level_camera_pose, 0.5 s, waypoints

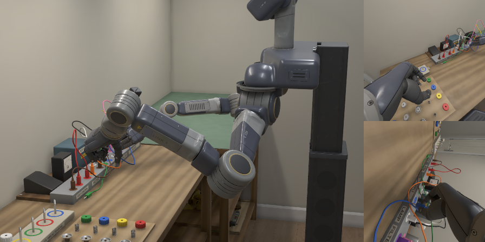R -238 602 2032, -75 60 26, -33 1 -94, 0, tips 17 37 125, 16 58 126, 6 45 62, -10 43 55, -22 42 50. L -195 448 1416, 20 87 46, 92 0 -40, 14, tips 14 -26 124, 15 -67 125, 7 -43 74, -10 -40 66, -21 -39 60. Base. Camera 681, 0 24 97, 100 0 0
R441651758425560526467501406000t500500500i500500500m500500500r500500500l500500500 L451612604520587546592500460014t500500500i500500500m500500500r500500500l500500500 B500500500

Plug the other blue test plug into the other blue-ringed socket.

R436650757425560526468501405000t501515495i502485495m500500501
